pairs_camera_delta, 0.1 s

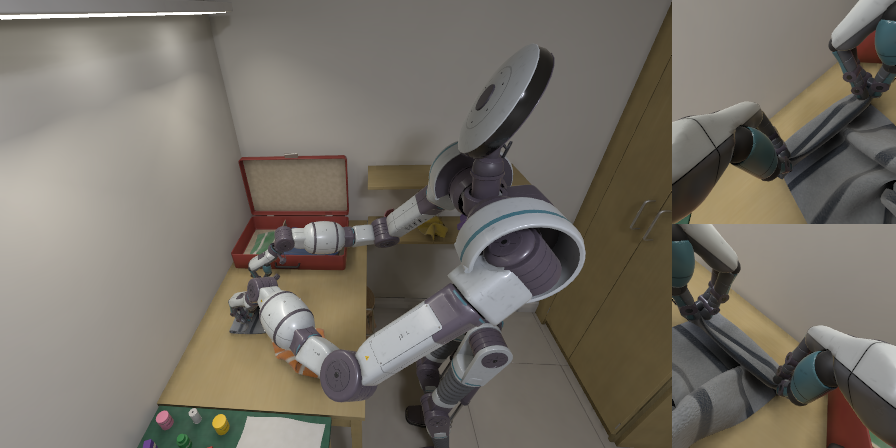R -334 261 1420, -1 83 56, -100 2 -6, 0, tips 20 49 153, 33 63 155, 7 57 152. L -359 373 1256, -1 82 58, 95 18 -24, 0, tips 21 -48 154, 26 -67 155, 5 -62 155. Base. Camera 1056, -6 -83 -56

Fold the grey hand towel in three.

R: position x=+9 y=+9 z=+4 rotation rx=-0.1 ry=-0.7 rz=+0.1 thumb thumb_x=+5 thumb_y=+27 thumb_z=-11 index index_x=-5 index_y=-21 index_z=-9 middle middle_x=+0 middle_y=-3 middle_z=-2 | L: position x=+9 y=+8 z=+4 rotation rx=-0.3 ry=-0.4 rz=+0.0 thumb thumb_x=+3 thumb_y=-29 thumb_z=-12 index index_x=+3 index_y=+20 index_z=-9 middle middle_x=+1 middle_y=+9 middle_z=-5 | base forward=+0 left=+0 turn_left=+0.0
